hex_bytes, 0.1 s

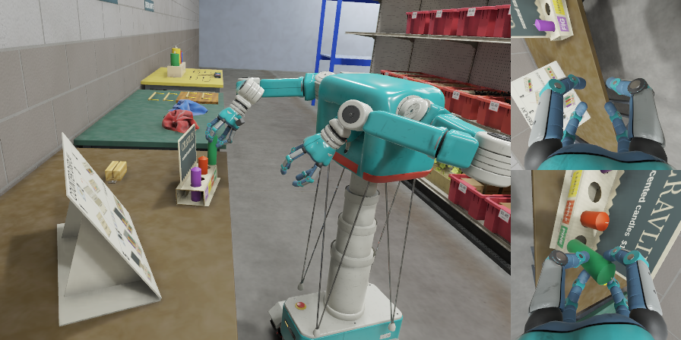R -124 374 1279, -57 79 -22, -78 -43 47, 30, tips 0 -21 122, 23 0 122, 0 22 122, -21 0 123. L 113 342 913, -60 78 19, 73 44 53, 44, tips 0 29 123, 28 0 123, 0 -28 123, -29 0 123. Base. Camera 523, 2 35 94, 100 -5 0

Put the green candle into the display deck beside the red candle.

81181182A8007ED7F6E0E800800800800800800800800800800800800800800800800800800A82800800800800800800800800800800800800800800800
